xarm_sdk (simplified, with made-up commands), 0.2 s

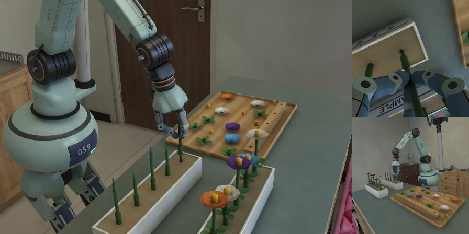R 466 -35 163, 19 12 -97, 81 54 22, 5, tips 0 -10 146, 9 5 146, -9 5 146. Base. Camera 911 -841 699, -43 77 -46, 88 48 -3
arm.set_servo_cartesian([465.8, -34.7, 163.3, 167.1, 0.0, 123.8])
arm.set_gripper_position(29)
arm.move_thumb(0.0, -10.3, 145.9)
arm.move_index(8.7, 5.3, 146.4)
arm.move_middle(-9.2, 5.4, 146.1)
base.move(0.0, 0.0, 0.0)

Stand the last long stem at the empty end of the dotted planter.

arm.set_servo_cartesian([465.8, -34.7, 150.3, 167.1, 0.0, 123.9])
arm.set_gripper_position(0)
arm.move_thumb(0.0, -8.1, 144.7)
arm.move_index(4.8, 3.4, 143.5)
arm.move_middle(-4.3, 3.4, 143.1)
base.move(-0.1, 0.1, 0.0)
